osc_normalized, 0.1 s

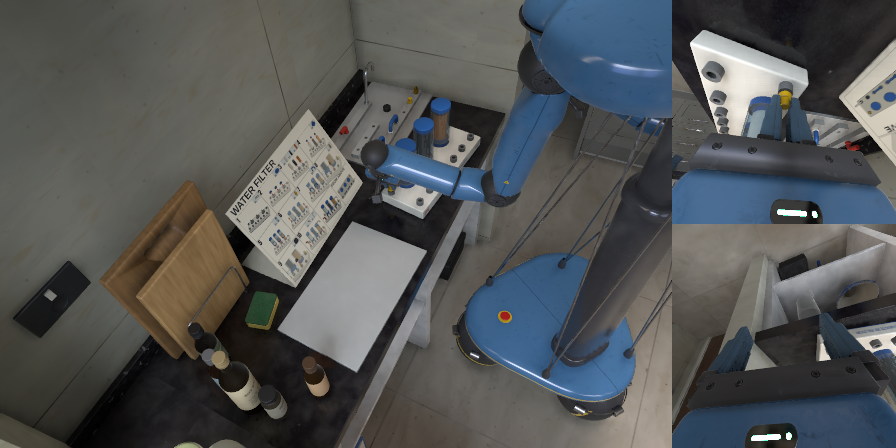R 354 -83 868, 27 13 -95, -43 90 0, 94. L 397 400 847, 25 -30 -92, 78 62 1, 13. Base. Camera -513 856 1988, 59 -17 -79, -44 -89 -13

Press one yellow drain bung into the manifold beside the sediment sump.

[0.000, 0.000, 0.000, 0.000, 0.000, 0.000, -1.00, 0.000, 0.000, -0.015, 0.000, 0.000, 0.000, 0.99, 0.000, 0.000, 0.000]
